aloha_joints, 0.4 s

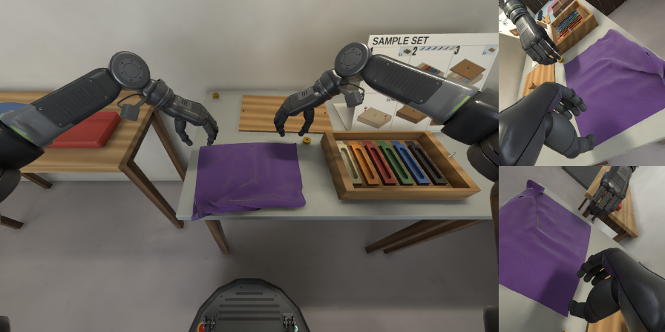R joints 102 37 -91 74 122 -67 -55, 580 -130 82, -1 0 -100, 6 100 0, 40, tips 15 19 125, 21 74 126, 4 74 126, -12 75 122, -28 77 109. L joints 93 44 -77 87 111 -71 -46, 540 144 84, -1 0 -100, -8 100 0, 41, tips 15 -19 124, 21 -74 125, 4 -75 126, -13 -75 122, -27 -76 109. Torso joints 176. Base. Head 0 43. Camera 163 0 468, 60 0 -80, 0 -100 0
[1.622, 0.765, -1.340, 1.516, 1.929, -1.243, -0.801, 0.42, 0.015, -0.019, 0.124, 0.021, -0.074, 0.125, 0.004, -0.075, 0.126, -0.013, -0.075, 0.122, -0.027, -0.076, 0.109, 1.783, 0.641, -1.595, 1.290, 2.125, -1.177, -0.962, 0.42, 0.015, 0.019, 0.125, 0.021, 0.074, 0.126, 0.004, 0.074, 0.126, -0.012, 0.075, 0.122, -0.028, 0.077, 0.109, 0.176, 0.000, 0.000, 0.000, -0.001, 0.752]

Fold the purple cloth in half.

[1.627, 0.640, -1.316, 1.245, 1.952, -1.335, -0.981, 0.43, 0.015, -0.020, 0.124, 0.021, -0.075, 0.126, 0.004, -0.075, 0.126, -0.013, -0.075, 0.122, -0.027, -0.077, 0.109, 1.780, 0.619, -1.591, 1.248, 2.134, -1.200, -1.007, 0.42, 0.015, 0.019, 0.125, 0.021, 0.074, 0.126, 0.004, 0.074, 0.126, -0.013, 0.075, 0.122, -0.028, 0.077, 0.109, 0.176, 0.000, 0.000, 0.000, -0.004, 0.752]
